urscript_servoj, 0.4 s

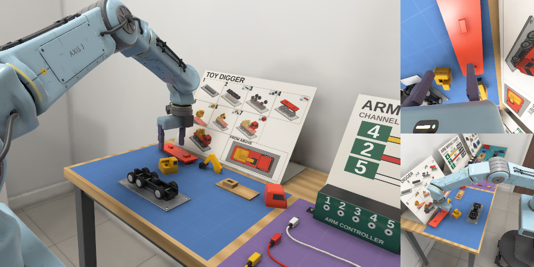R joints -32 64 -25 60 5 71 87, 687 240 58, 0 -1 -100, 99 -16 0, 66. Torso joints 505. Camera 27 -361 372, 75 59 -30, 64 -77 7
servoj([-0.5532, 1.1253, -0.4281, 1.0429, 0.0944, 1.2445, 1.5168])
rq_move(22)
set_torso([0.505])

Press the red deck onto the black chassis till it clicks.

servoj([-0.4992, 1.2751, -0.4425, 0.7258, 0.0411, 1.4247, 1.5396])
